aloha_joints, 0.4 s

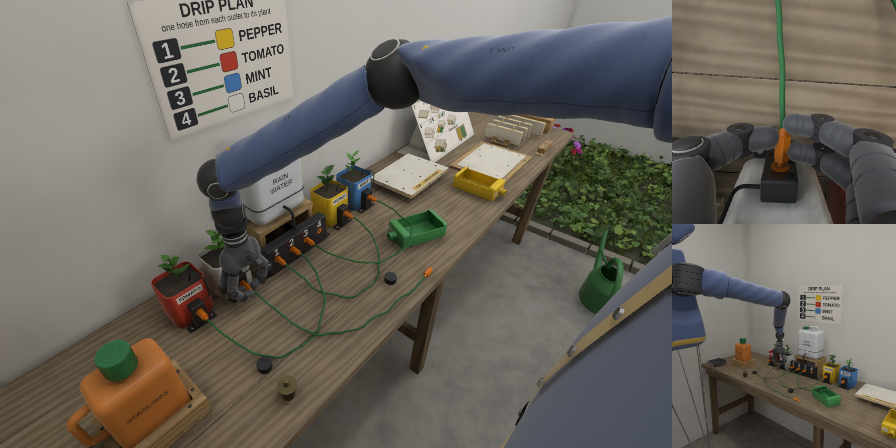R joints 81 5 -119 61 -62 8 53, 851 34 799, -6 0 -100, -13 99 0, 5, tips 0 -16 158, 15 8 160, -15 14 160. Torso joints 868. Base. Camera 165 292 1566, 61 -51 -61, -65 -76 -2
[1.416, 0.081, -2.073, 1.069, -1.077, 0.145, 0.922, 0.03, 0.000, -0.016, 0.158, 0.015, 0.008, 0.160, -0.015, 0.014, 0.160, 0.868, 0.000, 0.000, 0.000]

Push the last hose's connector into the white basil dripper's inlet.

[1.417, 0.079, -2.073, 1.062, -1.077, 0.148, 0.917, 0.00, 0.000, 0.005, 0.145, 0.015, -0.010, 0.149, -0.015, -0.004, 0.150, 0.868, 0.000, 0.000, 0.000]
